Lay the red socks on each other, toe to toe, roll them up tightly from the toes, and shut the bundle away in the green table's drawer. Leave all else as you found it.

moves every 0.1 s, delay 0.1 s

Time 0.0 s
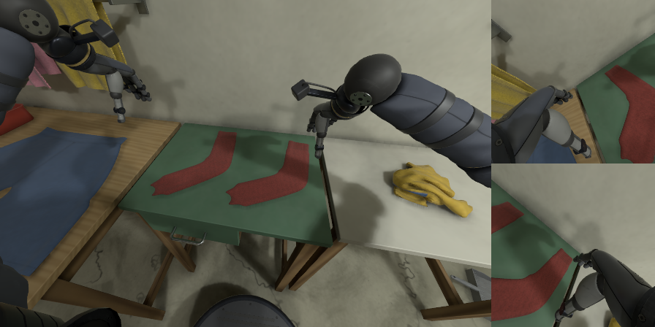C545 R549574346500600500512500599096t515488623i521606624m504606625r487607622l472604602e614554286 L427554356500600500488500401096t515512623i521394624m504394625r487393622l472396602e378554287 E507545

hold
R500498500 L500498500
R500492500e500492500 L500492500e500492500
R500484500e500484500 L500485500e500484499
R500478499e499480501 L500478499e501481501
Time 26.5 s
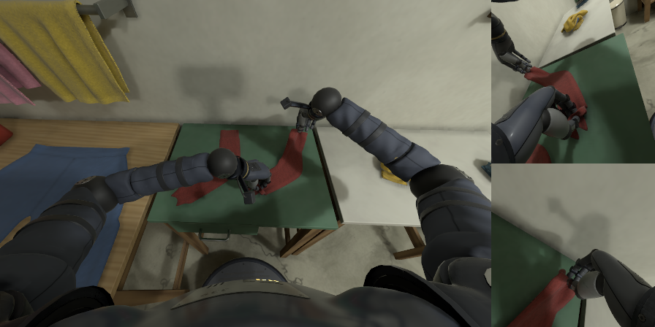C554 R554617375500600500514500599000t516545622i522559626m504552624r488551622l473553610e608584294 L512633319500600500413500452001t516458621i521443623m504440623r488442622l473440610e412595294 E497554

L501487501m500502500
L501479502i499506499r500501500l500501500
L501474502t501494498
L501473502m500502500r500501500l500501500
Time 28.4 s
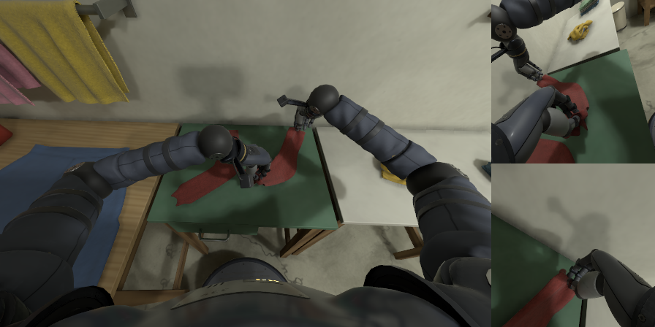C554 R548613374500600500514500599000t516546622i522559626m504552624r488551622l473553610e604584297 L508613319500600500413500452000t516457622i522443625m504443624r488447622l472445610e409586298 E497554

R465478497501499500500 L473477490499499501500e477483495
R463481496502498500500 L471480489498499503500
R460486494506497499500 L469486488497498505500
R456492493509495499500 L467492487495497507500
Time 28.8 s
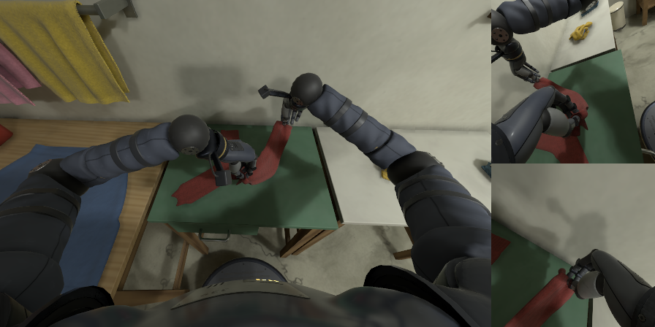C554 R532605373500600504512496599000t516546622i522559626m504552624r488551622l473553610e595583304 L495605314496600498414496450000t516457622i522443625m504443624r488447622l472445610e399579295 E497554

R454496494511493500500e479505509 L465496487494497510500
R453500494512493500500e479506508 L464499487493496511500
R454502493512493499500e477507507 L465501487493496511500
R456503494511493499500e476508505 L466503489494496510500
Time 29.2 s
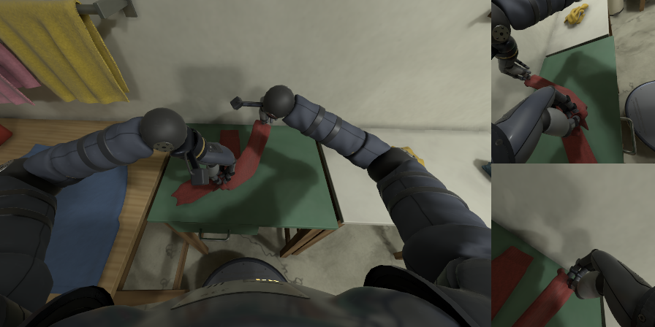C554 R512604371500598522501478598000t516546622i522559626m504552624r488551622l473553610e585585308 L479604308482598488419478446000t516457622i522443625m504443624r488447622l472445610e391574291 E497554

R461508498509494500500l500499500e477508504 L468508493495497508500
R467514502506497500500 L470513497496498505500i499509497
R473518505503498500500 L472518501
R478521507 L474521504l500501500
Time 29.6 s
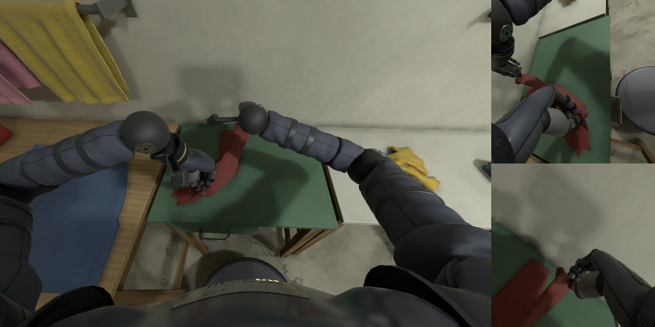C554 R496611372499595531495469595000t516546622i522559626m504552624r488551622l473552610e575589309 L464610307475595482422469445000t516457622i521443625m504444624r488447622l472445610e383573282 E497554

R480523508 L475523505r500501500
R480523508 L475523505
R480522509 L477523506
R482522510 L481522507
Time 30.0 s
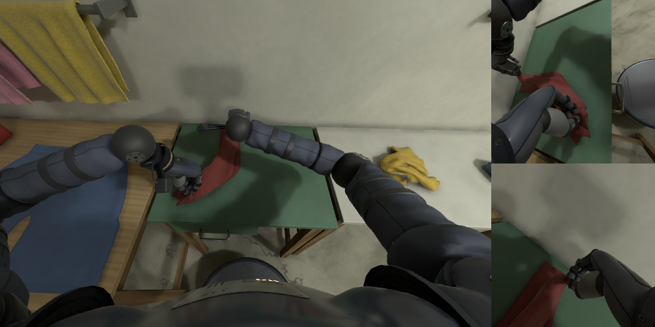C554 R488619375499595531495469595000t516546622i522559626m504552624r488551622l473552610e566593309 L455619309475595482422469445000t516457622i521443625m504444624r488448622l472446610e376574272 E497554

R486522511e485503500 L489521510
R491521512e488502500 L495520511
R494518512e490502499 L500519511
R496516509 L502515510
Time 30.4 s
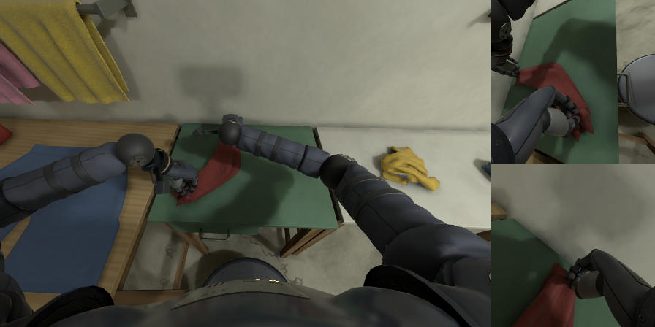C554 R483629381499595531495469595000t516546622i522559626m504552624r488551622l473552610e560594309 L452629314475595482422469445000t516457622i521443625m504444624r488448622l472446610e375577270 E497554

R497510505 L502510506
R499505504499500500500l500501500 L500506502502500499500t501490496
R500501506494500500500t500503499i499493498m500502501r500503500l500503500 L496502498505500494500t500496499i499505498m500501500r500497500l500497500
R500499507489501500500t500492501i499499499m500507501r500508500l500506500 L493500495508500490500t499507501i499497500m500495501r500491500l501494500
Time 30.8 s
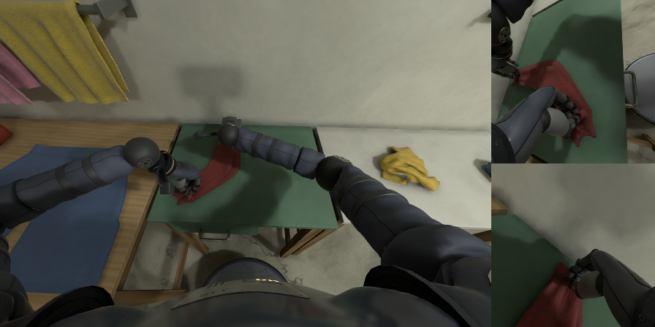C554 R483632383499596527495473596000t516546622i522559626m504552624r488552622l473553610e557594309 L451631315478596485421474444000t516457622i521443625m504444624r488448622l472445610e374578267 E497554

R499499506490500500500t500486502i499503499m500509501r500511500l500508500 L493500495507500490500t499512502i500494500m500493501r500489500l500492500
R499500505492500499500t500486502m500507501r500508500l499508500 L494500496505500492500t499513502i500493500r500491500l500492500
R500500504493500499500t499485502i500506501m500506501r500507500l500507500 L496500498504500494500t500511501i500491500m500492500r500493500l500493500
R500501503494500500500t499486502i500506501m500506501r500505500l500508500 L497501498i500492500m500493500r500495500l500493500
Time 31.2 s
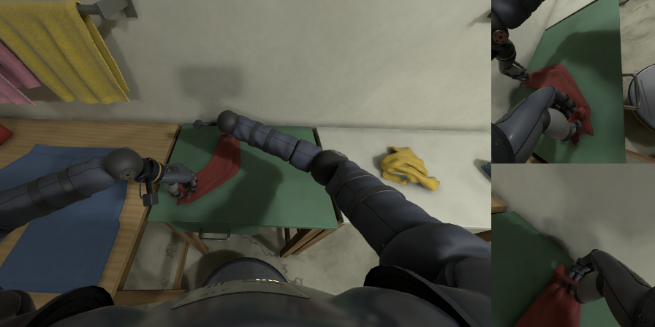C554 R483631384500599514495486599013t515534624i521562625m504561625r488562622l472563610e554590311 L450631314491599494419489443018t515470624i521437625m504437625r488436622l473436610e369574258 E497554

R500502503496500500500t500486501m500505500r500505500 L497501498501500498500t500505500i500491500m500491500r500495500l500493500
R500502503498500500500t500487501i500505500m500505500r500505500l500506500 L497500498502500498500t500505500i500491501m500491501r500495500l500493500
R500502503498500500500t500488501 L498500498501500498500t500505500i500491501m500491501r500495500l500494500
R500502503498500500500t500488500i500505500m500505500r500504500l500505500 L498501498t500506500i500490500m500491500r500494500l500494499
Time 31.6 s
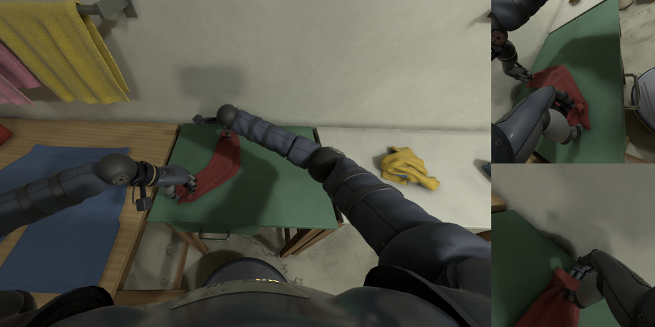C554 R483631386500600509495491599030t515523624i521568625m504568625r488568622l472570610e552589312 L449631313494600496418492443034t515476624i521427625m504426625r488430622l473428610e368573255 E497554

R500502503498500500500r500503500 L497501499500500499500m500493500
R501501502 L498499499
R501498501t501497500 L499495499i500498500m500498500l500499500
R501493500t500500501 L500490500501500500500t500506500i500495500m500495500r500494500l500495500
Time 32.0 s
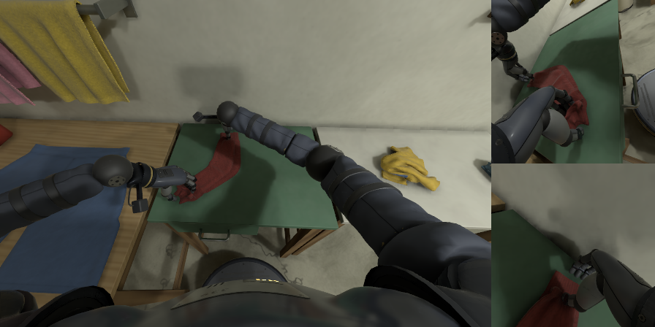C554 R483631386500600507495493600041t515515624i521571626m504571625r488571622l472573610e551588312 L448630312495600496418493443045t515480624i521420625m504420625r488426622l473424609e367572253 E497554

R502485497502500500500t500502501 L501482500502500498500i500499500m500498500
R503479493505500500500t500506500 L501477500503500496500i500501500m500501500l500496500
R505476489508500500500t500507500e517499501 L501480500503500495500r500499500
R505478487508500501500e518499501 L501487501503500496500
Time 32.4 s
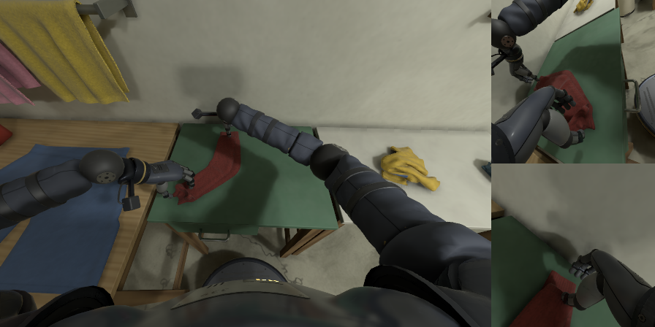C554 R484623384500599514495486599037t515520625i521571626m504571625r488571622l472573610e556587313 L448622312500600500418499442051t515485624i521420625m504419625r488420622l473419609e366568250 E497554

R504484490507500501500 L501494501
R503491494504500500500
hold
R500499500
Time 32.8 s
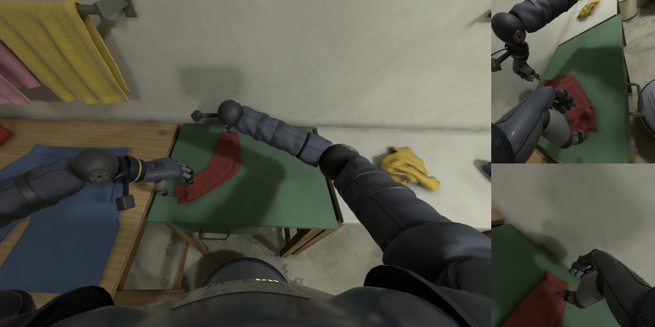C554 R485618381499598520495480598034t515522625i521571626m504571625r488571622l472573610e560587313 L448621312501600501418502442050t515486624i521420625m504420625r488420622l473418609e365567250 E497554

R500500500500500500500
hold
R503500499t500501500i500499500m500499500r500499500l500499500 L500501500t500502500i500499500m500499500r500498500l500498500
R509498495 L500505501
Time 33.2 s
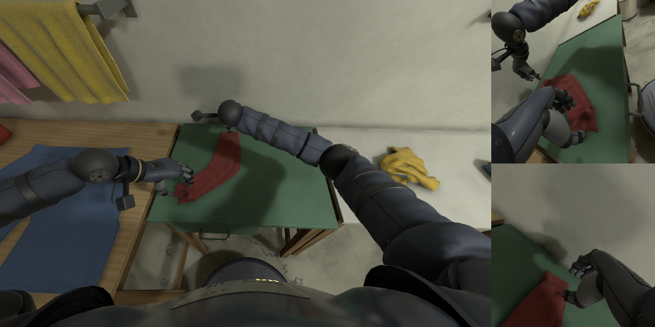C554 R486618381499598520495480598034t515523625i521571626m504571625r488571622l472573610e560587312 L448621312501600501418502442051t515486624i521420625m504420625r488420622l473418609e365567250 E497554

R518496490501501500500 L500510502
R532493484 L501515502500499500500
R544491478501502500500 L501519502
R550490475e550500487 L501519501
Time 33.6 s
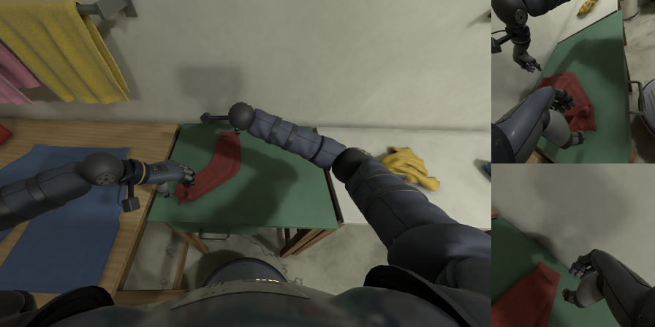C554 R498615374499598522497478597032t515523625i521570626m504570625r488570622l472572610e574590309 L448627313501600501419502442053t514487624i521419625m504419625r488419622l473417609e366570250 E497554

R551490473501502500500e551497484 L502515501
R552489473 L501511501
R552489473500502500500 L500507500t501498500i500501500r500504500l500504500
R552489473500502500500 L500503500t501491499i500504500m500502500r500506500l500506500
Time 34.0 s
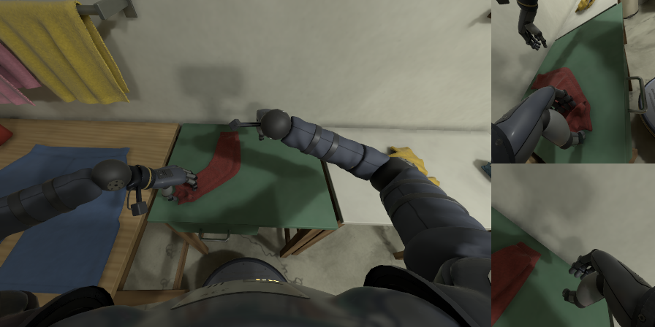C554 R520611363500597524500476597032t515523625i521570626m504570625r488570622l472572610e595589301 L449632314502600501419502442052t515487624i521420625m504420625r488419622l473417609e367572251 E497554

R552490473500502500500 L500502500501500499500t500495501i500505501m500504501r500505500l500505500
R552490474501502499500e548484467 Ll500502500
R551490474501502499500e547478464 L500501500500500499500t500494500i500504500m500501500r500503500l500502500
R549490475500502500500 L500501500500500499500t502474493i500514497m500507498r500504500l500504500
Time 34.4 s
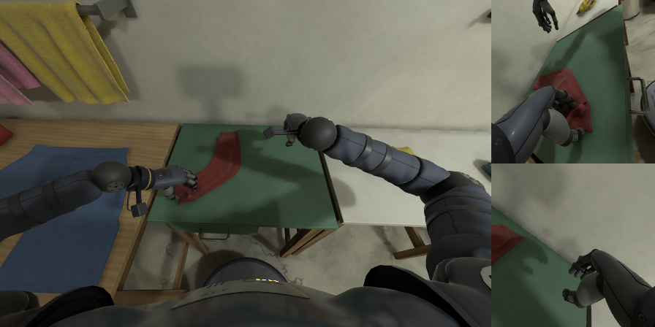C554 R545605350501597526503474597032t515523625i521570626m504570625r488570622l472572610e616582286 L449632314504600503419505442040t515479625i521424625m504423625r488425622l472423609e366572250 E497554

R543491478500502500500 L500501500501500499500t504458484i499523494m500512497r500504500l500504500
R531493484 L500501500t505460481i499524493m500514497r500504500l500505500
R519496490 L500500500501500499500t503475487i500517495m500512498r500506500l500506500
R509498496 L500500501t502487495r500507500l500507500
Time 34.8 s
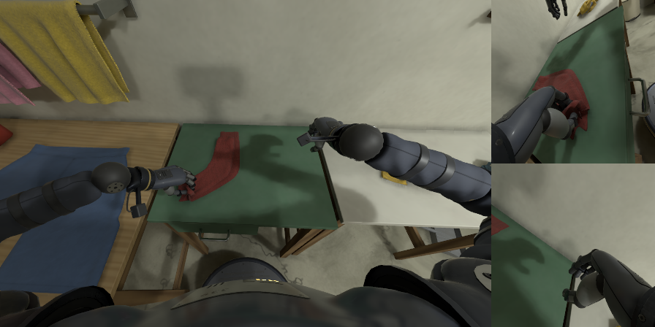C554 R557603344501597526504474596032t515523625i521570626m504570625r488570622l472572610e628574273 L449632314505600504419507442000t517449615i520436623m504435623r488430622l472428609e366572250 E497554

L501500501501500499500t501492498i500514497r500507500l500506500
L501500501501500499500t501493498m500505499r500505500l500505500
L501500501501500498500t501492497i499515496m501506499r500505500l500504500
Lt501492497l500504500
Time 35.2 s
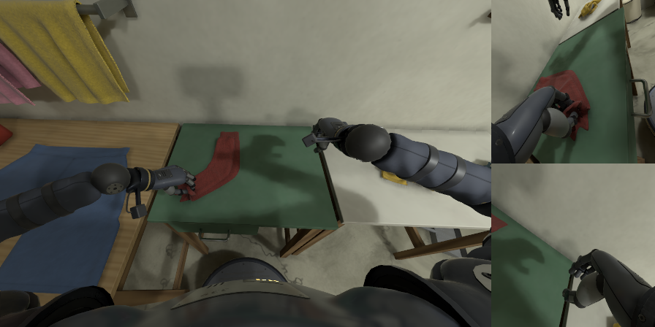C554 R558603344501597526504474597032t515523625i521570626m504570625r488570622l472572610e629573272 L450632315507600505419509442000t517450617i521436625m504437624r488437622l472435609e366572249 E497554

L501501500501500499500t502485493i499519493m501508498r500503500
L501501500501500499500t502482490i499521492m500509497r500502500l500502500
L501501501501500499500t503478487i498524490m500511496r500502500l500502500
L501501501501500499500t503477486i498525490m500511495r500502500l500502500
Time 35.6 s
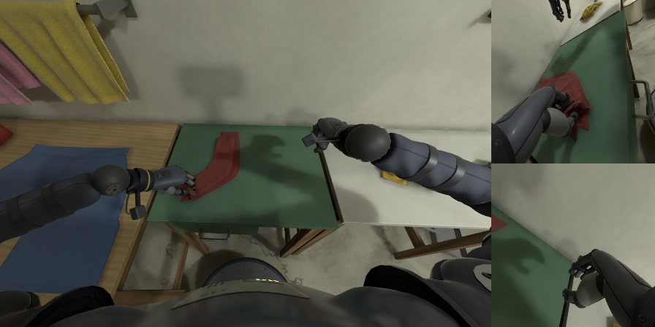C554 R558603344501597526504474597032t515523625i521570626m504570625r488570622l472572610e629573272 L450632315509599507419511442000t518449617i521436625m504439624r488441622l472439609e366572249 E497554

L501501501501500498500
Li502527489m501511495r500502500l500502500
Lt504477485
L501501500m501511496
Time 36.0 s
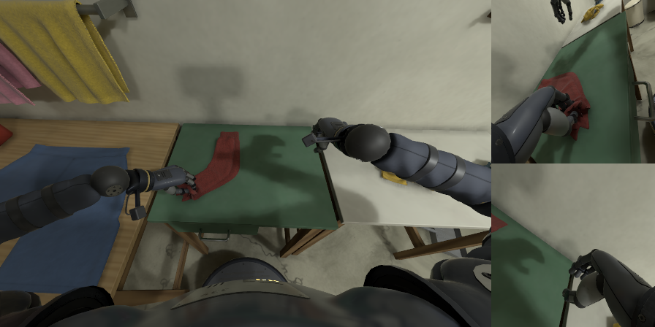C554 R558603344501597526504474597032t515523625i521570626m504570625r488570622l472572610e629573272 L451632315511599508420513442000t519447617i531441624m504442623r488443622l472441609e366572248 E497554

L501501500t501477485i490524490m500509497r500502500l500501500
Li488519492l500502500
L500498501499500501500t503478486m501510496r500502500
L503491502495500507500t504478486i490521491m502511496r500502500l500502500
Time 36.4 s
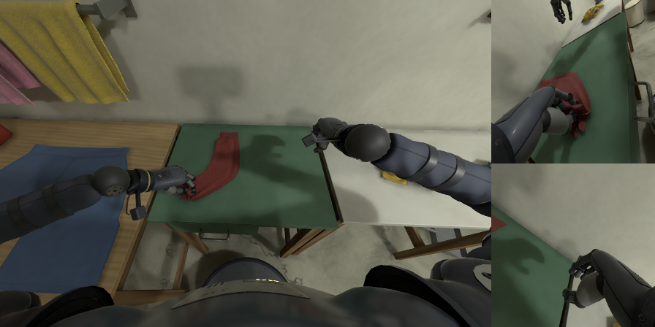C554 R558603344501597526504474597032t515523625i521570626m504570625r488570622l472572610e629573272 L451632315510599507419512442000t514445616i524439625m502441624r488445622l472443609e366572249 E497554

L506486504491500512500t506478486i496526489e508504528
R500501500 L508485507490500514500i497528488m503514493l500502500
L510488508490500515500t506478485m501515493r500501500
L511490507489500515500t506477485r500501500
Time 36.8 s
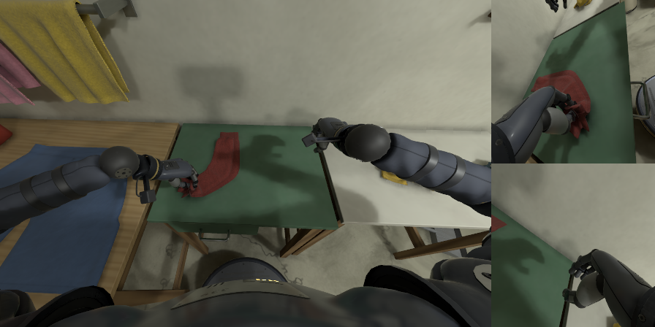C554 R558603344501597526504474597032t515523625i521570626m504570625r488570622l472572610e629573272 L453626317491599493419489442000t514444617i524438626m503439626r488446622l472445609e371575263 E497554

L511492508489500515500
L512496509490500515500t507477484m503515493r500501500
L513499509490500515500i495529487r500501500l500501500
L513501509489500514500t507477484
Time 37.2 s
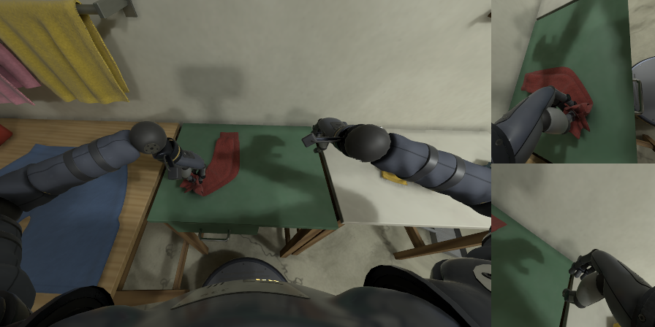C554 R558603344501597526504474597032t515523625i521570626m504570625r488570622l472572610e629573272 L458624320469593478425462446000t514444617i524438626m503439626r488447622l472445609e384577282 E497554

L513504509489501514500i495529487m502516492
L513507509490501515500
L513509508490500515500
L512510508490500514500
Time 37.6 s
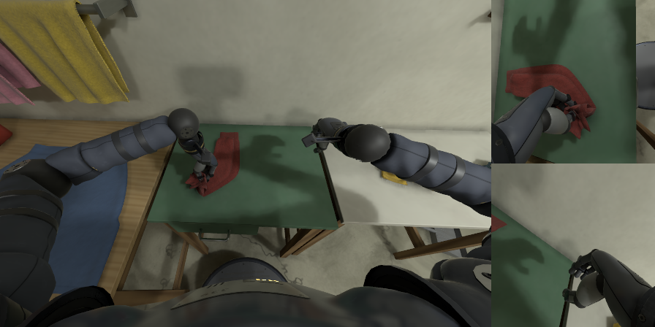C554 R558603344502597526504474597032t515523625i521570626m504570625r488570622l472572610e629573272 L462626324450579464436438454000t514444617i524438626m502440626r488448622l472446609e399577296 E497554

L510509507491500512500t507478485i495528488m502515493
L507503505496500507500t505489494i496522492m502512495r500499500l500498500
L504499503t502510504i496509497m502504498r500494500l500494500
L501498501500500500500t501521507i497502499m502500499r500492500l499493500
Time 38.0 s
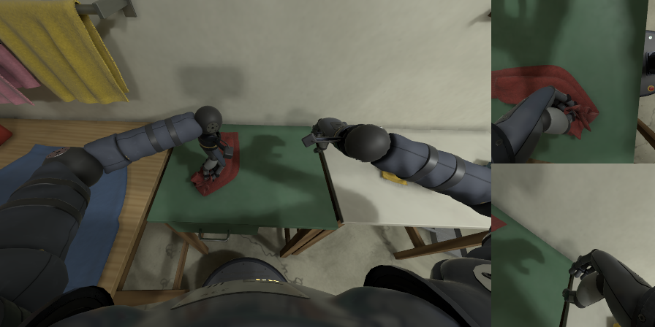C554 R558603344501597526504474597032t515523625i521570626m504570625r488570622l472572610e629573272 L465628326442569458444428459000t514445617i524438627m502440627r488446622l472444609e408577301 E497554

L501498500t501525508i497500499m502498499r500492500l500492500
L501497501t502526506i497499498m501497498r500493500l500493500
L502496501t501513502i498496499m501495499l501495500
L503492502i498494499m500494499r500495500l501495500
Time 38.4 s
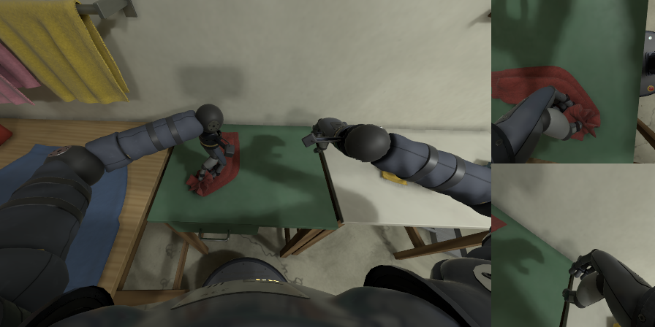C554 R558603344501597526504474597032t515523625i521570626m504570625r488570622l472572610e629573272 L466626326442569458444428460021t515473625i520438625m504437625r488437622l472435609e409577302 E497554

L505489503t500501499i499493500m500493500r500495500l501495500e504488506
L506487504t500501499i500492500m500492500r500495500l500495500e504484507
L504484503502500498500t499504499i500492500m500492500r500494500l500494500e499485504
L500477500507500491500i500493500m501493500r500495500l500495500e481487494
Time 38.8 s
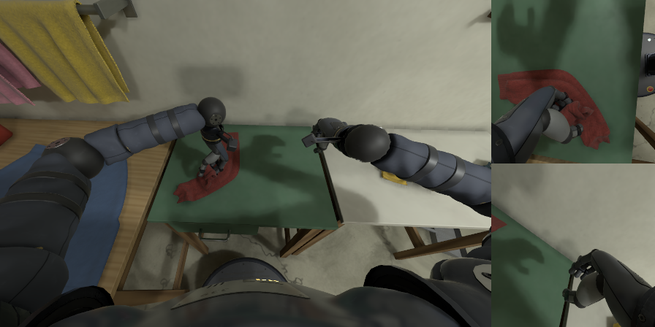C554 R558603344501597526504474597032t515523625i521570626m504570625r488570622l472572610e629573272 L468621327442570459443429459032t515475624i520428625m504428624r488431622l473429609e410572304 E497554

L496474498510500487500i500495500
L496483497507500491500
Li501500501m500500501
Lm500501501
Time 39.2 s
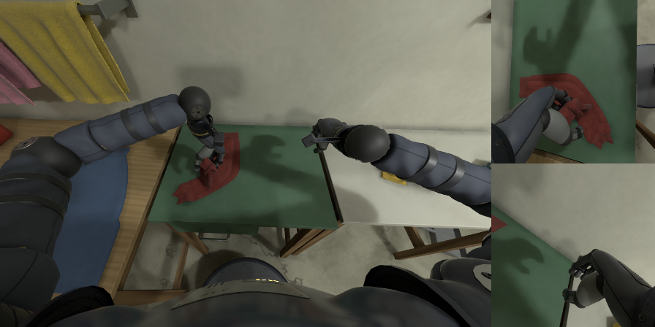C554 R558603344501597526504474597032t515523625i521570626m504570625r488570622l472572610e629573272 L468614327452581466434441452039t515478624i521424625m505424625r487427622l473426609e402569301 E497554

L501501501499500500500i501502501m500502501
Li500502500m500503500
Li500503500m499503500
Lm499503500
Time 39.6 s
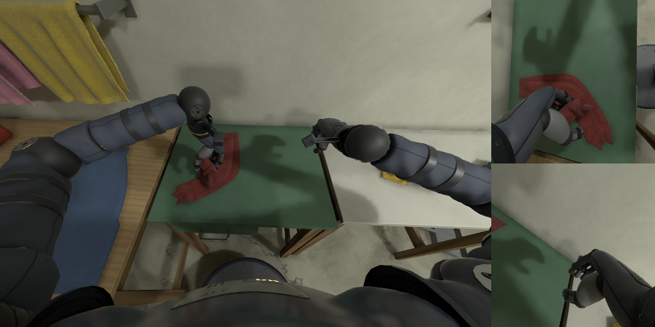C554 R558603344501597526504474597032t515523625i521570626m504570625r488570622l472572610e629573272 L468614327452581466434441453037t515478624i521426626m504426626r487427622l473426609e402569301 E497554

Li500502500
hold
hold
Lt500498501i500503500m500503500r500503500l500503500
Lt501497500m500502500r500507500l500506500
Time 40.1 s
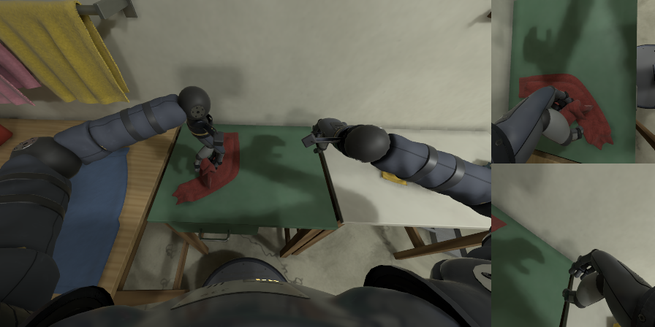C554 R558603344501597526504474597032t515523625i521570626m504570625r488570622l472572610e629573272 L468614327452581466434441453034t515478624i521428626m504429626r488428622l473426609e402569301 E497554

Lt500498500m500502500r500503500l500502500
hold
Lt500497500i500504500m500504500r500501500l500502500
Li500503499m500502499r500505500l500506500
Lt500498500i500503500m500503500r500502500l500502500
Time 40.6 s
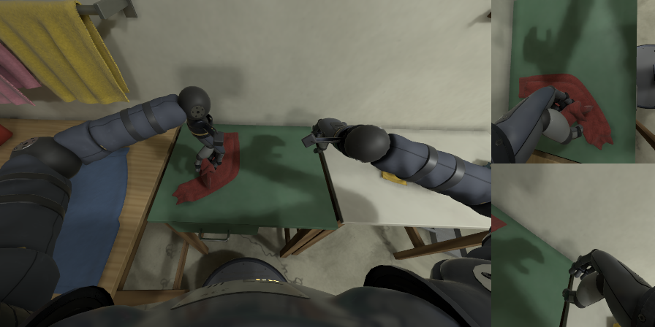C554 R558603344501597526504474597032t515523625i521570626m504570625r488570622l472572610e629573272 L468615327452581466434441453026t515474624i521433625m504433625r487433622l473431609e402569301 E497554

Lt500496499i500503499m500502499r500506500l500506500
Lt501491498i500505499m501503499l500504500
Lt500499500i500501500m500501500r500503500l500503500
Lt500497499i500501500m500501500r500502500l500502500
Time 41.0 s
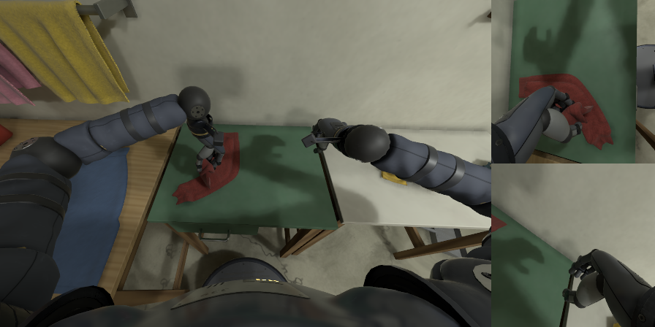C554 R558603344501597526504474597032t515523625i521570626m504570625r488570622l472572610e629573272 L468614327452581466434441453018t516469623i521436625m504435625r487439622l473436609e402569301 E497554

Lt499502501i500499501m500501501r500498500l500498500
Lt500498500i500501500m501500500r500501500l500501500
Lt501492498i499504499m500502499l500501500
Lt500497501i500504500m500505500
Lt500499500i500501500m500501500r500502500l500502500
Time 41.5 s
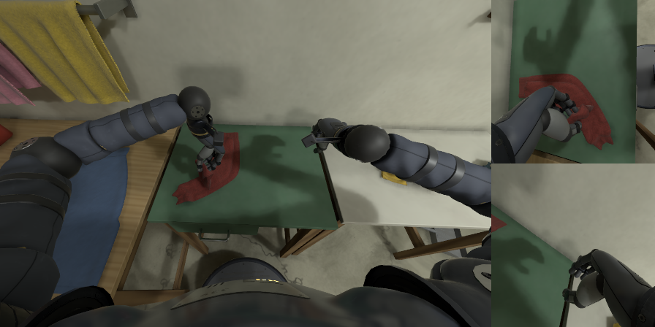C554 R558603344501597526504474597032t515523625i521570626m504570625r488570622l472572610e629573272 L468614327452581466434441453012t516465623i521438625m504436625r487439622l472437609e402569301 E497554

Lt499504502m500500501r500501500l500501500
Lt500499500i500501500m500501500r500504500l500504500
Lt500492498i500505499m500503499
Lt500499500i500499500m500501500r500499500l500499500
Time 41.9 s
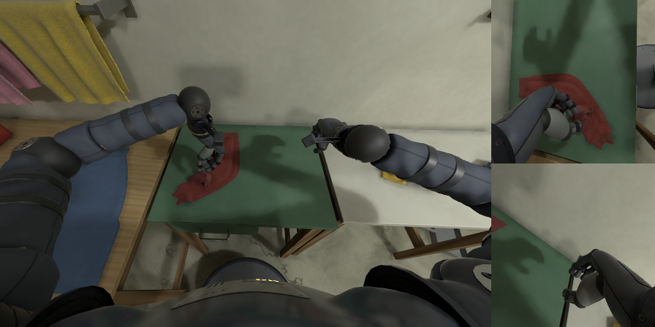C554 R558603344501597526504474597032t515523625i521570626m504570625r488570622l472572610e629573272 L468614327452581466434441453012t515466624i521439625m504438625r487442622l472440609e402569301 E497554

Lt500494499i500502500m500501500r500501500l500501500
R499500501 Lt499500501i500502501m500504501r500506500l500505500
R497500502t500499500i500501500m500501500r500501500l500501500 Lt500498501i500503501r500506500l500505500
R487501507499500500500 Lt500499501i500504500m500505500r500506499l500505500
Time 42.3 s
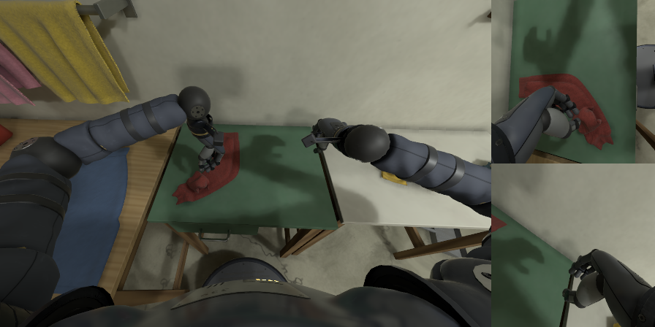C554 R557603344501597526504474597032t515523625i521570626m504570625r488570622l472572610e628574273 L468614327452581466434441453004t515461624i521442625m504442625r487445622l472443609e402569301 E497554

R476501514498499500500 Lt500497501i500505500m500506500
R464502521498498500500 L499500500501500498500t500496500i500506500m500505500
R455504526497498500500e460518544 L497501499503500496500t500498500i500503500m500501500
R449504528496497500500e455514545 L495501496505500493500t501492497i499504498m500502499
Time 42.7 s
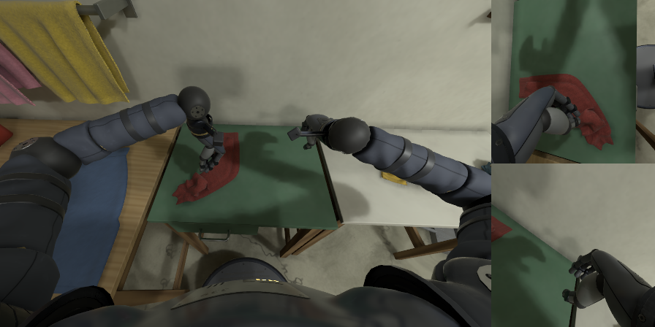C554 R543604352501598522502478598034t515522625i521571626m504571625r488571622l472573610e615581288 L467615327454583468433444452000t515459625i521447626m504448626r487449621l472447609e400570299 E497554

R448503528497497500500e453510540 L493501495507500490500t501485495i499507497m500504498
R449503528497497500500 L492501495509500488500t501484494i499508497
R450503527497497500500 L493501494509500487500t501495499i500504499m500501500
R451505526497498500500 L493501494509500487500t501498499i500504499
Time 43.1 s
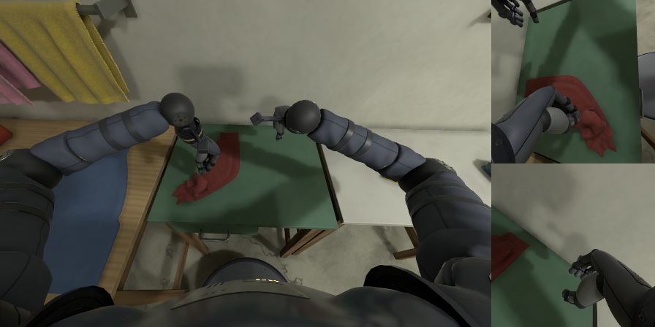C554 R523606363500599517498483599034t515522625i521571626m504571625r488571622l472573610e594585304 L465615326467591477426459447000t514455624i521447626m504449625r487449621l472447609e390572290 E497554

R453507524497498500500 L493502495508500488500i500503499
R456511519496499500500 L494502496506501491500
R458514514495499501500e460499513 L496501497504500494500
R460516511496500501500e461499510
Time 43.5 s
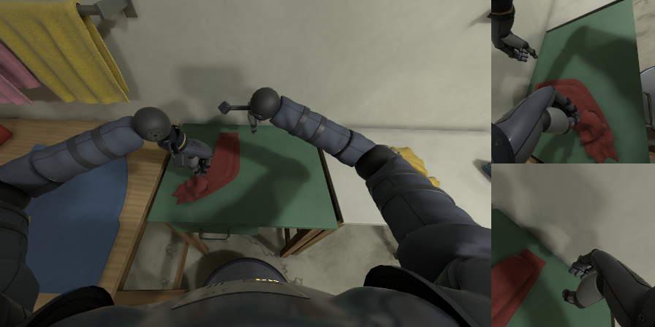C554 R503610372500599510496490599034t515522625i521571626m504571625r488571622l472573610e575585312 L463616324481597487420477444000t515457624i521447626m504449625r487449621l472447609e382574281 E497554

R461517510496500500500e460499507
R462518509495500500500e460499505
R465516508496500500500
R473512506497500500500
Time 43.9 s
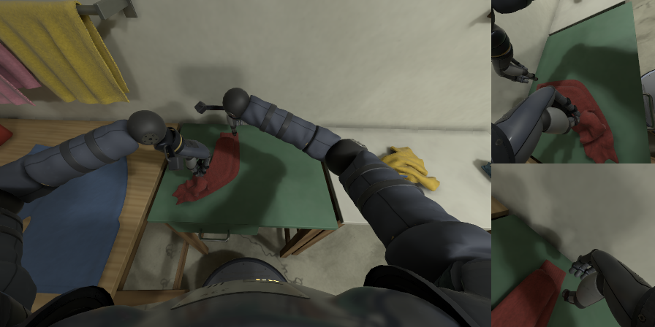C554 R486617376500600503495497600034t515522625i521571626m504571625r488571622l472573610e557584314 L463616324483598488420479443000t515457624i521447626m504449625r487449621l472447609e381574280 E497554

R482507504498500500500
R492504502
R498501500
hold
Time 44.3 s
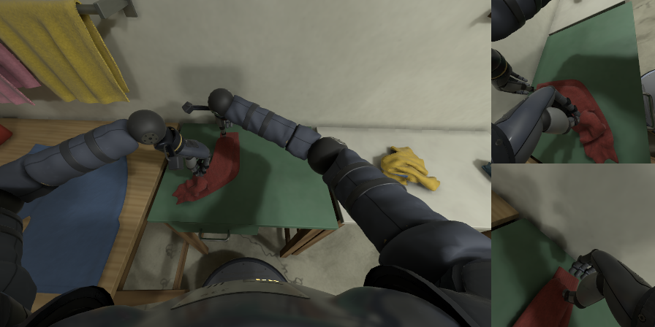C554 R479620378500600500495500600034t515522625i521571626m504571625r488571622l472573610e551583314 L463616324483598488420479443000t515457624i521447626m504449625r487449621l472447609e381574280 E497554

hold
R505497498t500505500i500496500m500496500r500496500l500497500 L500500499t500497499
R510492495501499500500t500506500i500494500m500495500r500495500l500496500 L500501499501500499500t500502500i500498500m500496500r500495501l500496501
R519485491503497501500t500506500i500494500m500495500r500495500l500496500 L501502499502500498500t500513501i500488501m500490501r500487501l499490501
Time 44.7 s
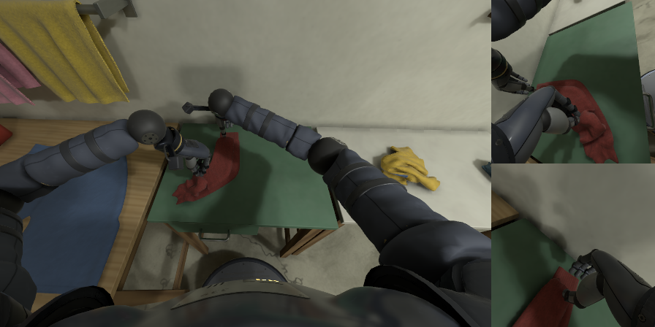C554 R481618377500600501495499600028t515526625i521568626m504568625r488568622l472571610e554584314 L463616324483598488420480443000t515457624i521447626m504448625r487449621l472446609e381574280 E497554

R526481487504496501500t500503499i500498499m500499499r500497500l500496500 L501503498t500521500i500487499m500478502r500484501l499481500
R533482483504495500500t500509497i500495498m500497499 L501504498501500498500t500520500i500483500m500483500r500483500l500484499
R536485479504495500500t500501500i500499500m500498500e545501493 L502504498502500498500t500512500i500489499m500489499r500490499
R539489476503495500500i500500501e548501489 L501504498502500498500r500493499l501495500
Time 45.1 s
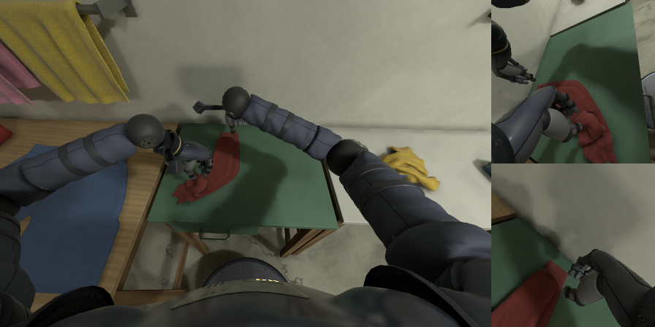C554 R493612371499600507489493599017t515532623i521563624m504565625r488566622l472567610e571585312 L463618323486599490420483443031t515476624i521431626m504429626r487431622l471429609e380575278 E497554

R541494473502495500500m500500501e549502485 L501504498501500498500l501497500
R542496472501495500500t500498500 L501504498501500497500
R542496472501495501500 L501504498502500497500
R542496471501495501500 L500506499502500498500
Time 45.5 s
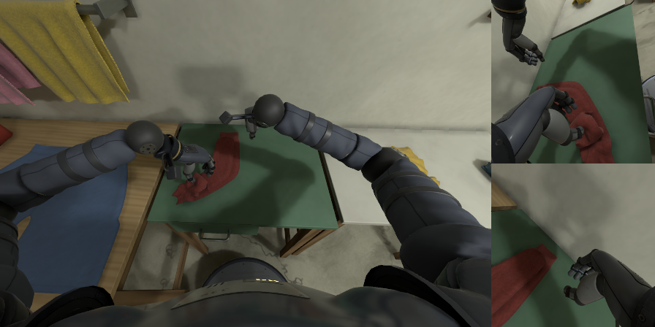C554 R510609360498599511482489598021t515529624i521565626m504565626r488565622l472567610e592586304 L464620322490599492419487443036t515479625i521427625m504428625r487427621l473425609e379576275 E497554

R542497471501495500500 L500509499501500499500
R541497473501495500500 L500512499501500499500
R537497475501496500500 L500515499
R528498481501497500500 L499516499501500499500
